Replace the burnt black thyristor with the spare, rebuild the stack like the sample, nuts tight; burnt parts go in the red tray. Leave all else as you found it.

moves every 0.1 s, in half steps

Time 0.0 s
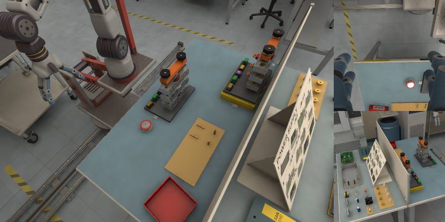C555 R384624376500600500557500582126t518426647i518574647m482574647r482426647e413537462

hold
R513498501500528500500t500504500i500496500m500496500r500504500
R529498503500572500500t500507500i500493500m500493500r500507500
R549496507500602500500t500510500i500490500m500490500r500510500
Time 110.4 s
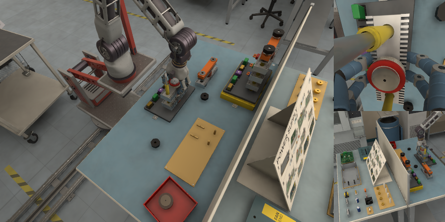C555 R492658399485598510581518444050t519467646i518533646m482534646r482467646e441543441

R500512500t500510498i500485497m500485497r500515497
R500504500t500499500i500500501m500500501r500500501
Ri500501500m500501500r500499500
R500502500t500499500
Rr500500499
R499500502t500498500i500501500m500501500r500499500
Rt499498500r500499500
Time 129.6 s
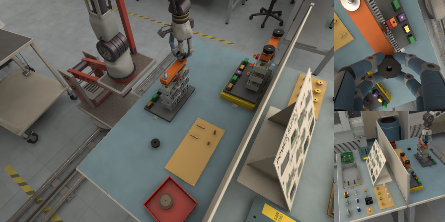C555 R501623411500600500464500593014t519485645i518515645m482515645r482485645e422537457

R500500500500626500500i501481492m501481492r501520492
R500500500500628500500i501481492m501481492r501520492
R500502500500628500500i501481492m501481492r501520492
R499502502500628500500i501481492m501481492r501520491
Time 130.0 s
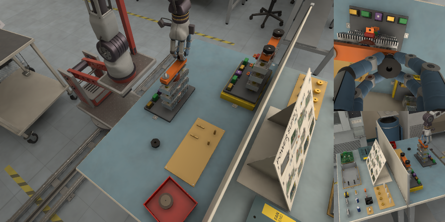C555 R501623411500600499550500587014t519485645i518515645m482515645r482484646e422537458

R500502500502628501500i501482492m501482492r501519491
R500502500503628499500i501482492m501482492r501519491
R500500500500628500500i502482492m502482492r501519492
R500500500500628500500i502482492m502481492r502519492
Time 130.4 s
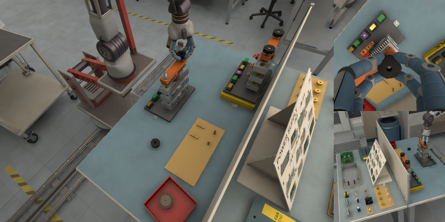C555 R501623411500600500599500515014t519485645i518515645m482515645r482485645e422537457

R502502501500628500500i502481492m502481492r502520492
R502502501500628500500i502481492m502481492r502520492
R500500500500628500500i502481492m502481492r502520492
R500500500500628500500i502482492m502481492r502520491
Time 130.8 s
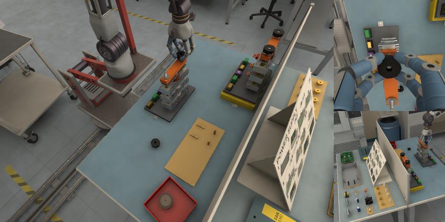C555 R501623411500600500573500432014t519485645i518515645m482515646r482485645e422537457

R500502500500628500500i502482492m502481492r502520491
R500502500500628500500i502482492m502482492r502519492
R500500500501628498500i502482492m502482492r502519492
R500500500501628498500i502482492m502482492r502519492
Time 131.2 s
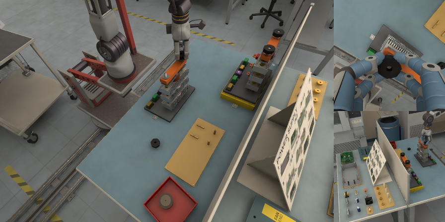C555 R501623411500600500493500400014t519485645i518515645m482515645r482485645e422537457

R500502500500628500500i502482492m502482492r502519492
R500502500500628500500i502482492m502482492r502519492
R500500500500626500500i502482492m502482492r502519492
R500500500500628500500i502482492m502482492r502519492
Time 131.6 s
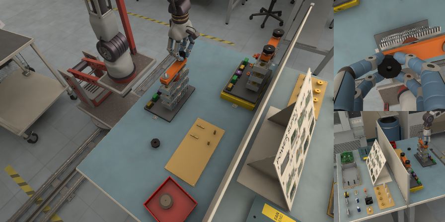C555 R501623411500600500418500443014t519485645i518515645m482515645r482485645e422537458

R500502500500628500500t499509496i501486494m501486494r501514494
R500502500500628500500t500503499i501495498m501495498r501505498
R500502500500620500500t500499500i500501500m500501500r500499500
R500502500500578500500
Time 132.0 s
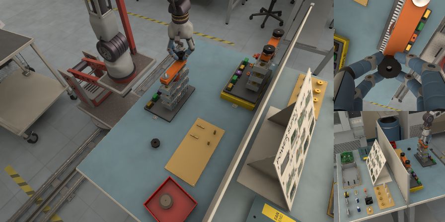C555 R501623411500600500403500525016t519484646i518516646m482516646r482483646e422537457

R500502500500532500500t500499500
hold
hold
R500500500500496500500t500499500i500501500m500501500r500499500
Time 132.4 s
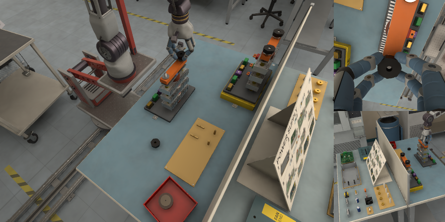C555 R501623411500600500405500530018t519483646i518517646m482517646r482483646e422537458

R500498500500486500500t500495500i500506500m500506500r500494500
R500500500500448500500t499489500i500512500m500512500r500489500
R500500500500408500500t499489500i500512500m500513500r500488500
R500500500500384500500t500494501i500507501m500507501r500493501
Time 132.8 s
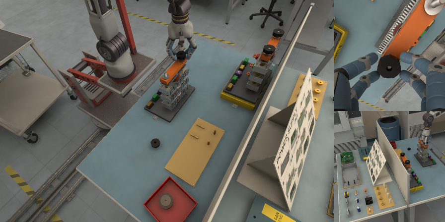C555 R501623411500600500401500486039t518472646i518527646m482528646r482472646e422537457

R500498500500376500500i500502501m500502501r500498501
R500500500500372500500
R500500500500372500500
R500500500500372500500
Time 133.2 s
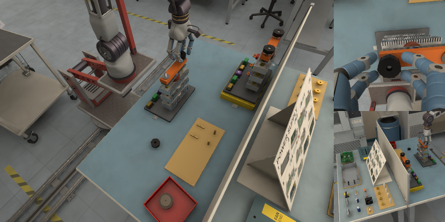C555 R501623411500600500448500414040t519472647i518528647m482528647r482472647e422537457

R500500500500372500500
R500500500500372500500
R500500500500372500500
R500500500500374500500
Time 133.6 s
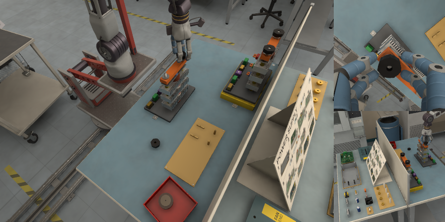C555 R501623411500600500535500406040t519472647i518528647m482528647r482472647e422537457

R500500500500374500500
R500500500501372498500
R500500500501372498500
R500500500500372500500
